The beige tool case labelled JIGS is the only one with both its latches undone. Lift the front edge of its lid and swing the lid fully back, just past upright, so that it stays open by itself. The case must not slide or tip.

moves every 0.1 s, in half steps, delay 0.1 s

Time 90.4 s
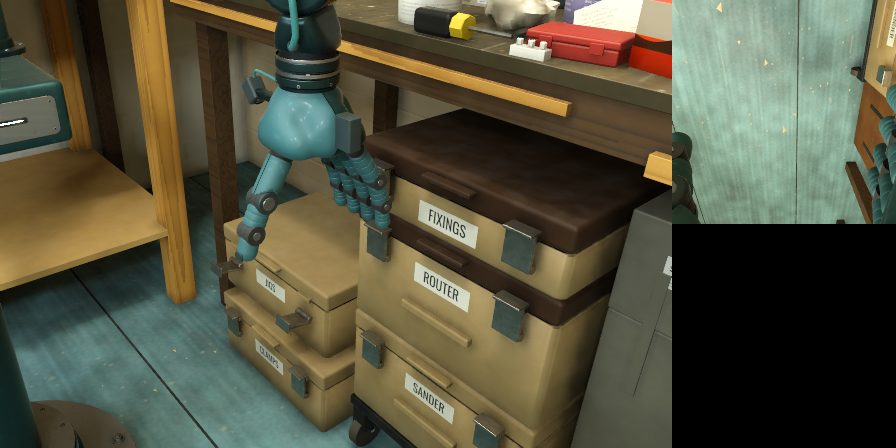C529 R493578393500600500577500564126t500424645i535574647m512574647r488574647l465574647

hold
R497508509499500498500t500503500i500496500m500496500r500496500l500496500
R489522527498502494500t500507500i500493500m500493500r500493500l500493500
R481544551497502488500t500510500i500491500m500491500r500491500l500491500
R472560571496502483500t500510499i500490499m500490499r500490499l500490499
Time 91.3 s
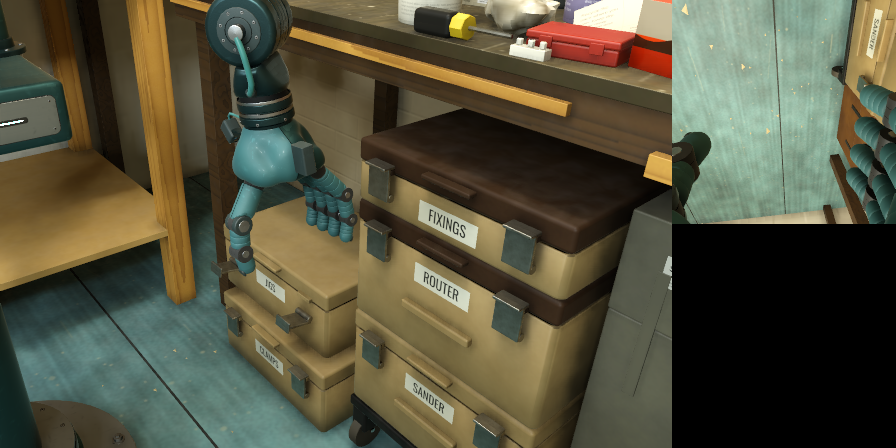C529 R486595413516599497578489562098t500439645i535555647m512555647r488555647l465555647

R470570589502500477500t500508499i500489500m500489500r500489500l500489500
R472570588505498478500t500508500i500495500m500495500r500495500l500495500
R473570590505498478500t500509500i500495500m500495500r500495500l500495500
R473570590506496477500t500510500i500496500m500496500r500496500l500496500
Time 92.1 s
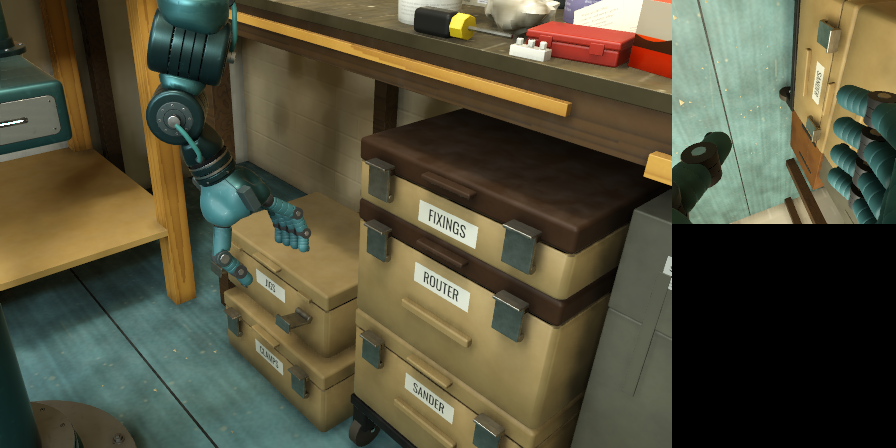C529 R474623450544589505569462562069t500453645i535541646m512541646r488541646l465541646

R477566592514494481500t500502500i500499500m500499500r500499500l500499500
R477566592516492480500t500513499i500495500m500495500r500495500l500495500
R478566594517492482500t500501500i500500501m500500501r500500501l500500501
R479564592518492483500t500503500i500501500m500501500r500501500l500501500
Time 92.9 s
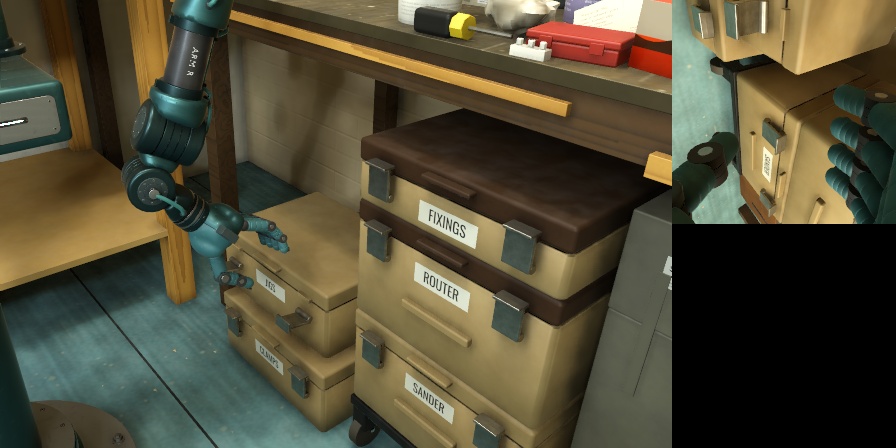C529 R466649488563572530550434556063t500458644i535540647m512540647r488540647l465540647

R483560598523492487500
R483560602524490489500
R484560599524492489500
R484560604525492491500
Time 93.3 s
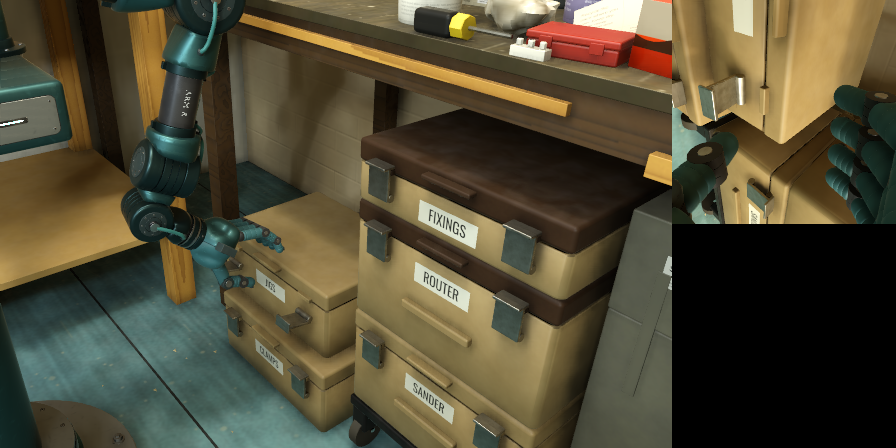C529 R463659505566563542542423549064t500458644i535540647m512540647r488540647l465540647

R484558599526492492500
R485554598524492494500
R489546581521492496500
R493532559515494497500
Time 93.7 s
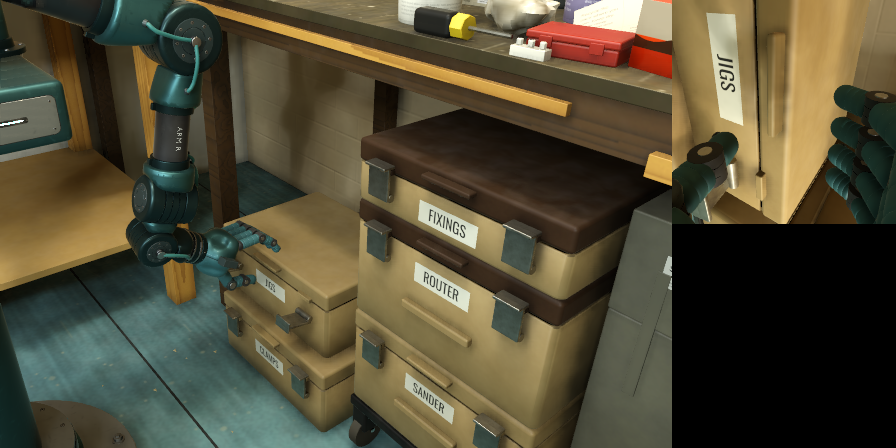C529 R460671524566550555535414536064t500458644i535540647m512540647r488540647l465540647

R496516534509496499500
R498506516
hold
hold
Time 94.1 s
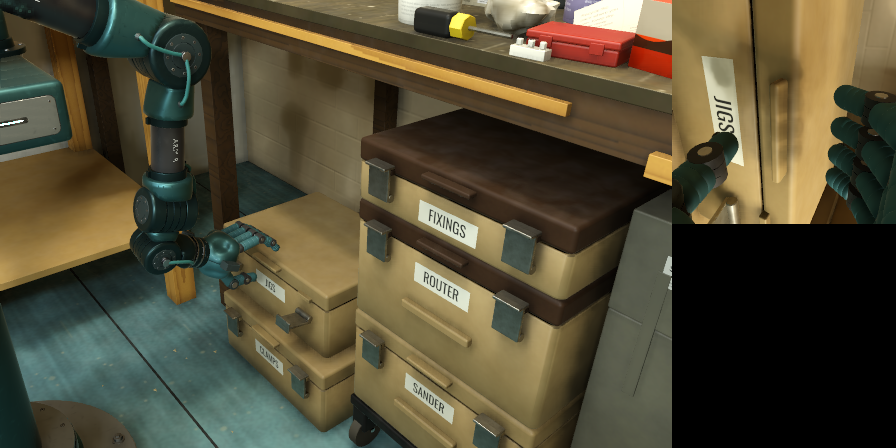C529 R459675533565545561533411531064t500458644i535540647m512540647r488540647l465540647

hold
R512500500507502493500
R523500502513502487500
R528502503510502489500
R530498509504502495500
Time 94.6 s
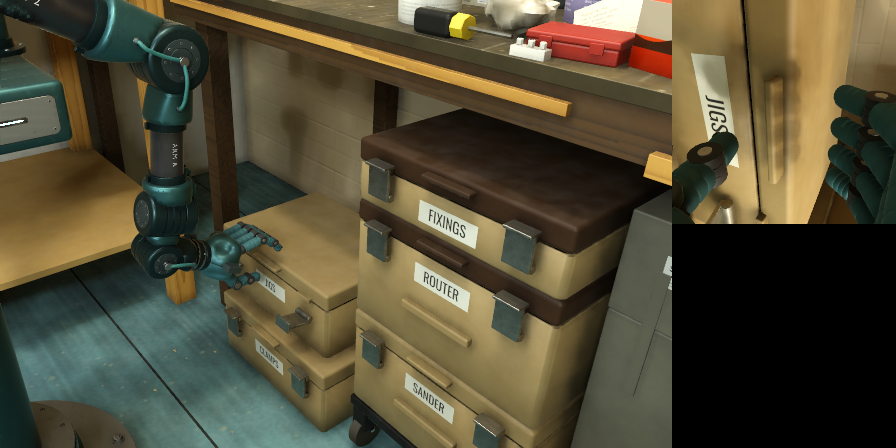C529 R461675533568540562530408527064t500458644i535540647m512540647r488540647l465540647

R527492504
R516482502
R504470502501500497500
R501458502502500496500t500498500i500502500m500502500r500502500l500502500
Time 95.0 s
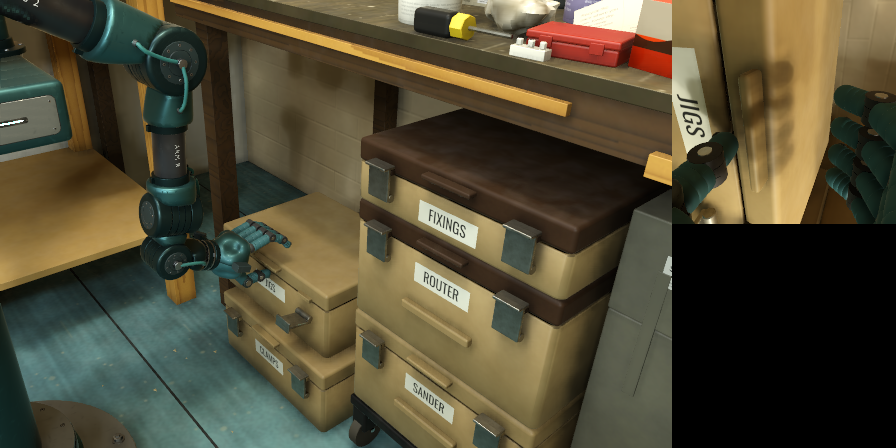C529 R465674534569537562528407525064t500458644i535540647m512540647r488540647l465540647

R503442501506500494500t500498500i500503500m500503500r500503500l500503500
R505424504509500492500t500499500i500502500m500502500r500502500l500502500
R508406509511500488500t500497500i500504500m500504500r500504500l500504500
R514396510510500486500t500499500i500502500m500502500r500502500l500502500
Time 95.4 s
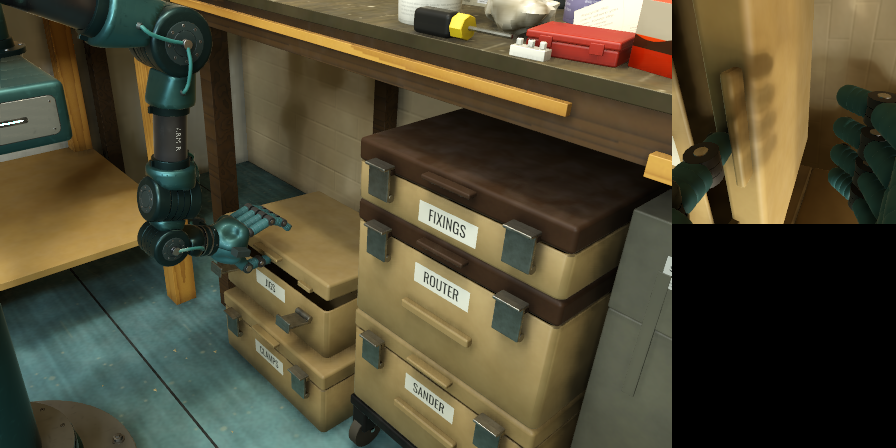C529 R466665535570534563525406522069t500454644i535542647m512542647r488542647l465542647

R520396516512500485500t500496500i500505500m500505500r500505500l500505500
R525398520512500485500t500499500i500503500m500503500r500503500l500503500
R530402524513502487500t500496500i500505500m500505500r500505500l500505500
R535404527513502487500t500499500i500502500m500502500r500502500l500502500
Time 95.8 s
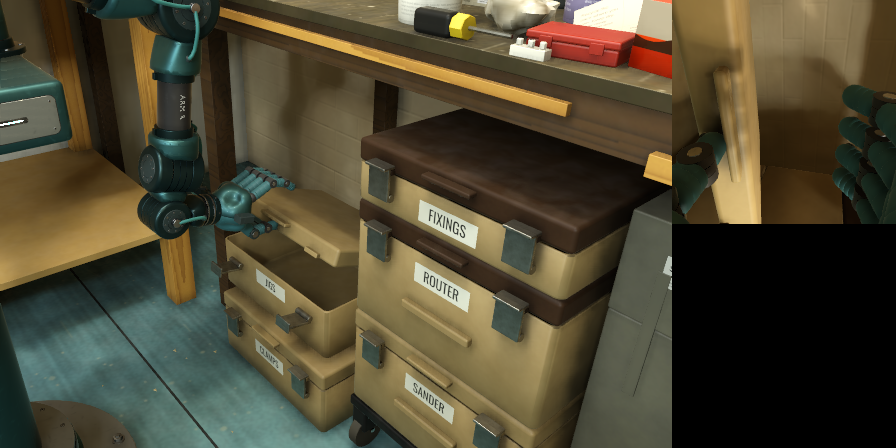C529 R469642538573521565515402514079t500449644i535546647m512546647r488546647l465546647

R540408531513500487500t500497500i500504500m500504500r500504500l500504500
R543412536512500485500t500501500i500501500m500501500r500501500l500501500
R547420539512500485500t500498500i500504500m500504500r500504500l500504500
R552422543512500485500t500502500i500501500m500501500r500501500l500501500
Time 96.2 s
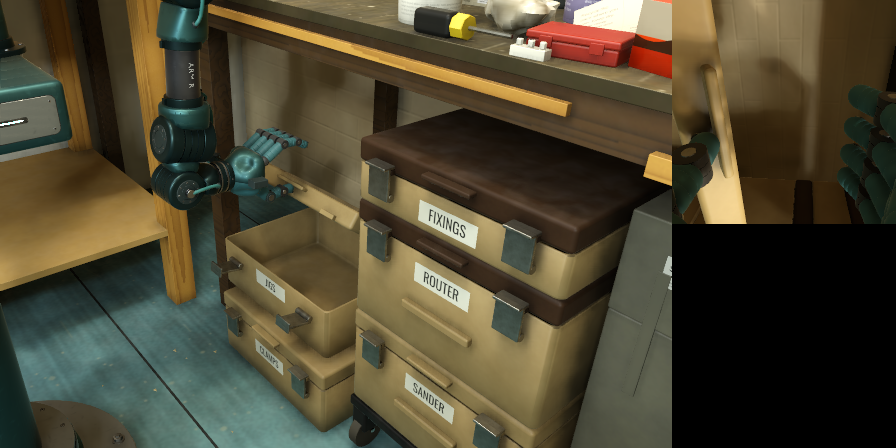C529 R476625543575510566508400506086t500444644i535549647m512549647r488549647l465549647

R557428546512500485500t500499500i500504500m500504500r500504500l500504500
R558434548513500487500t500502500i500501500m500501500r500501500l500501500
R562442550513500487500t500498500i500504500m500504500r500504500l500504500
R563446552512500485500t500501501i500501500m500501500r500501500l500501500
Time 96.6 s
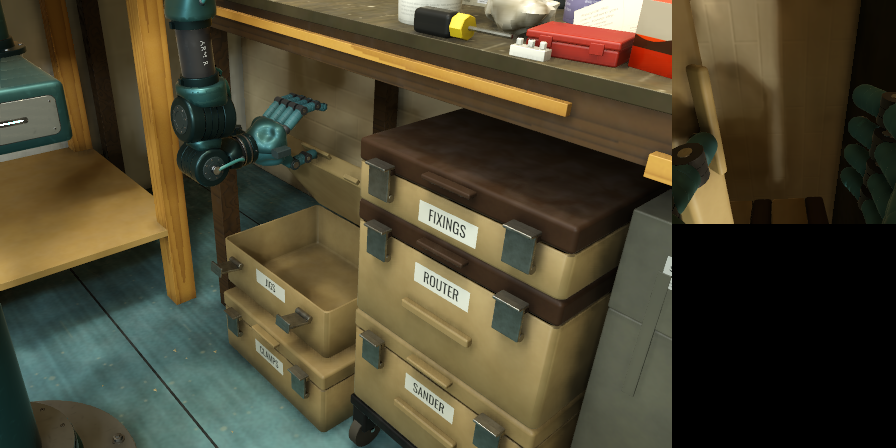C529 R488608553575495566496400497091t500443644i535552647m512552647r488552647l465552647

R564454554512500485500t500497500i500504500m500504500r500504500l500504500
R568462556511500488500t500500501i500501500m500501500r500501500l500501500
R568470556511500488500t500496500i500504500m500504500r500504500l500504500
R568476556510500486500t500498500i500501500m500501500r500501500l500501500
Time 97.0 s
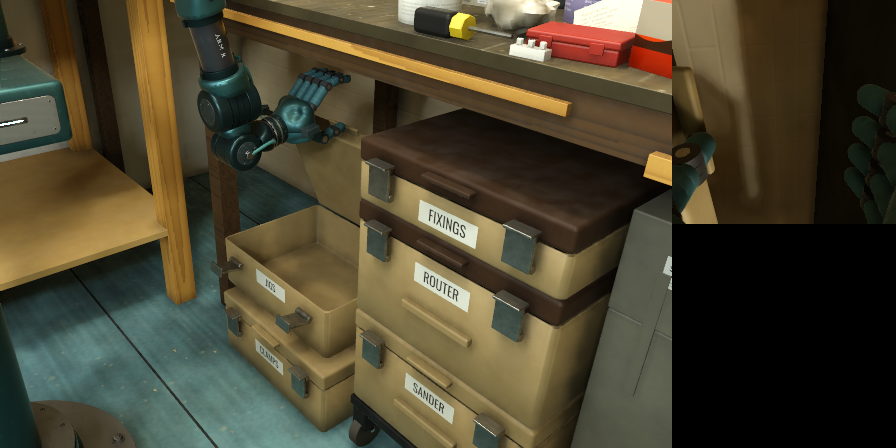C529 R501598564574483565487401489095t500441644i535555647m512555647r488555647l465555647

R571484557512500485500t500496500i500504500m500504500r500504500l500504500
R572492558513500487500t500500501i500501500m500501500r500501500l500501500
R563500552510500489500t500497500i500504500m500504500r500504500l500504500
R556504545508500490500t500501500i500501500m500501500r500501500l500501500
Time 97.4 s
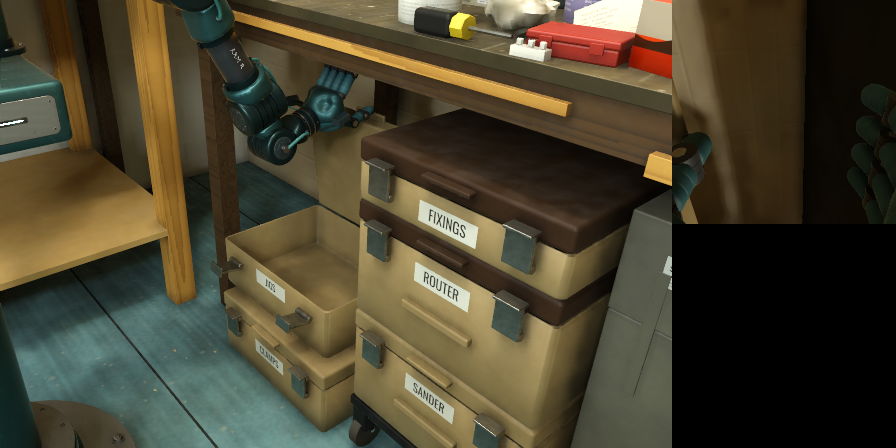C529 R513594575572472563479404481101t500439644i535558647m512558647r488558647l465558647

R542506532506500491500t500497500i500504500m500504500r500504500l500504500
R530506524504500495500t500493500i500507500m500507500r500507500l500507500
R514504515t500492500i500510499m500510499r500510499l500510499
R504504507500500500500t500491500i500508500m500508500r500508500l500508500
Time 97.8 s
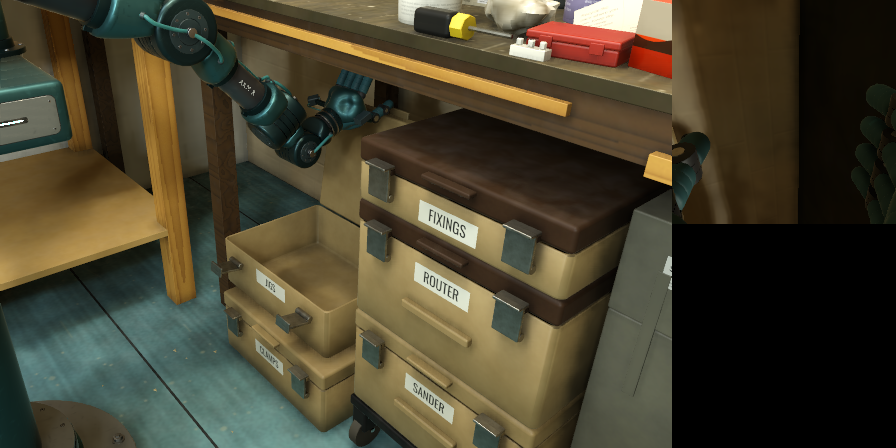C529 R525594584570463561472407476108t500436645i535562647m512562647r488562647l465562647

Ri500505500m500505500r500505500l500505500
Ri500502500m500502500r500502500l500502500
R500500500
R492502491t500498500i500501500m500501500r500501500l500501500
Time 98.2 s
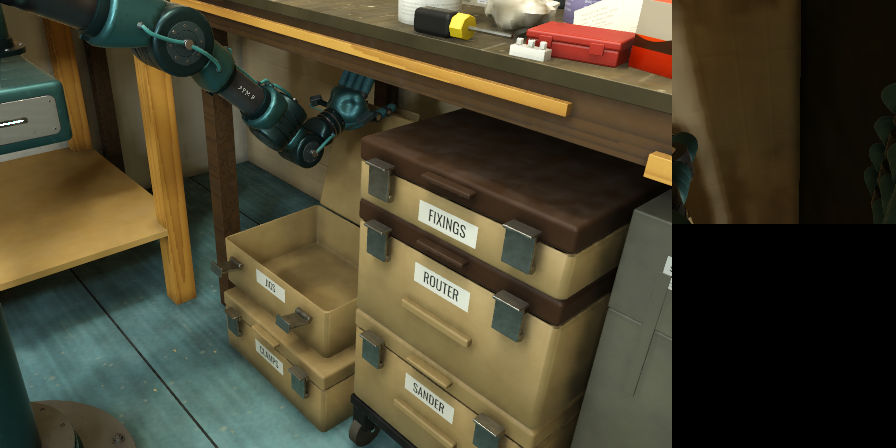C529 R525594584570463561472407476124t500428645i535571647m512571647r488571647l465571647

R473506477t500496500i500503500m500503500r500503500l500503500
R453508461499500503500i500503500m500503500r500503500l500503500
R440510453496500505500
R434510447493500507500
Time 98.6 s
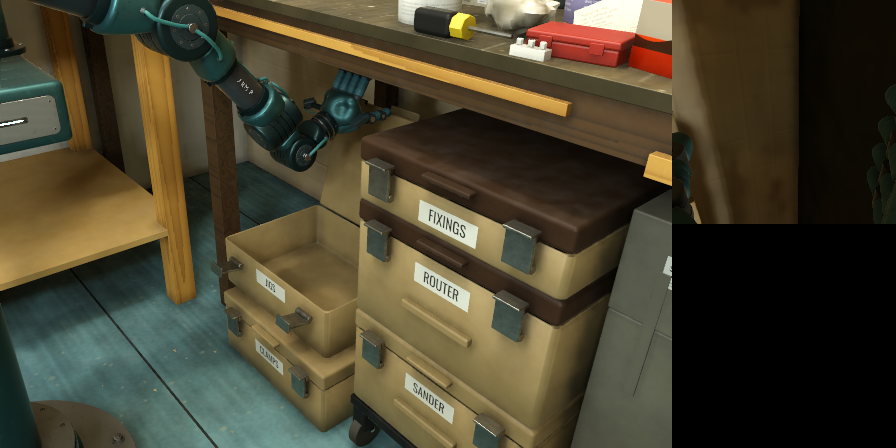C529 R520595580570463561472407476126t500424644i535574647m512574647r488574647l465574647

R428512442490500511500
R427510440488500515500
R435508445485500517500
R447506456485500517500
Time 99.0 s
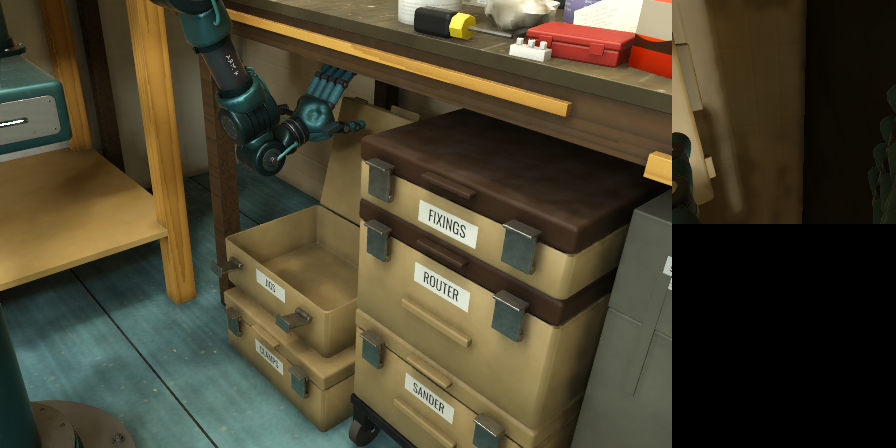C529 R506597569572473563479404482126t500423644i535574647m512574647r488574647l465574647

R461504470489500512500
R476504482494500509500
R489504490
hold
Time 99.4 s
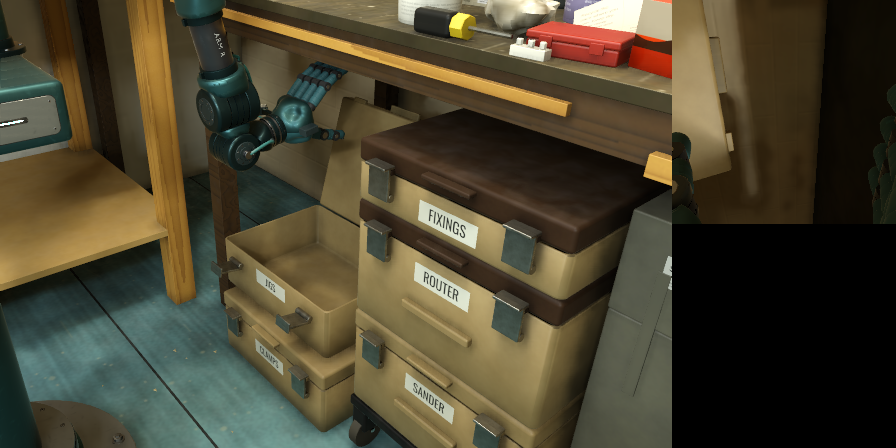C529 R498599562574485565488401490126t500423644i535574647m512574647r488574647l465574647

R500500500
hold
hold
hold
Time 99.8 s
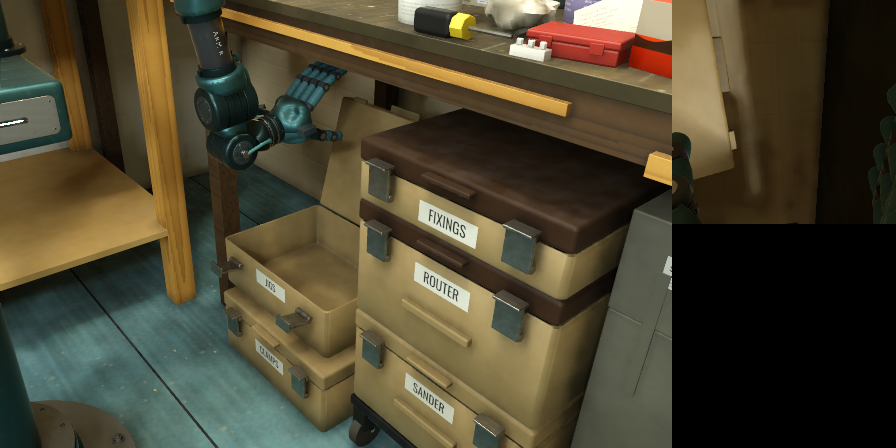C529 R498599562574485565489401490126t500423644i535574647m512574647r488574647l465574647

hold
hold
hold
hold
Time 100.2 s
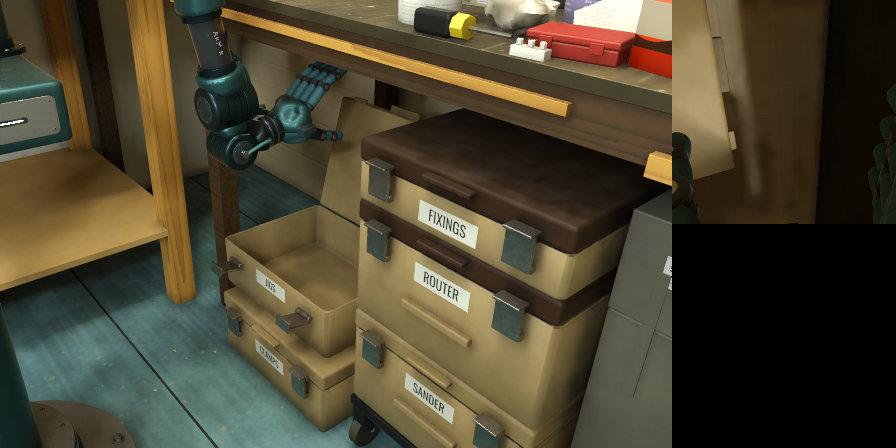C529 R498599562574485565489401490126t500423644i535574647m512574647r488574647l465574647

done
